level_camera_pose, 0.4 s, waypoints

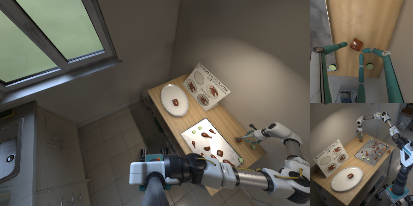R 779 974 182, 0 100 0, 100 0 6, 40, tips 0 -58 200, 9 5 199, -9 6 199. Base. Camera 1036, -1 87 49, 100 1 0
R695743295500600500600500506040t500500500i500500500m500500500 B500500500

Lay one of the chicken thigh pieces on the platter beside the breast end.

R695754296500600500600500506041
